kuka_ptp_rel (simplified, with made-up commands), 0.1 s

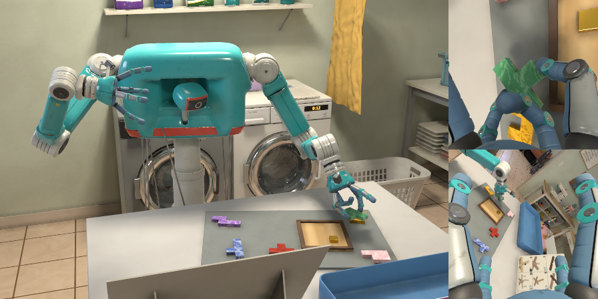R joints 46 32 -6 106 109 -77 52, 428 -92 443, -7 98 -19, 99 8 8, 126, tips 0 -73 123, 72 0 123, 0 72 123, -72 0 123. L joints 0 29 8 111 10 -82 123, 434 505 72, 49 33 -81, 53 -84 -2, 43, tips 0 28 124, 97 0 107, 0 -29 123, 17 0 79. Torso joints 515. Camera 1769 74 765, -94 3 -34, 4 100 -1

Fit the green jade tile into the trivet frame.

L: PTP_REL {A1 1.45, A2 -2.77, A3 -1.05, A4 0.31, A5 -5.49, A6 -3.53, A7 4.54}
L: GRIP(28.4)
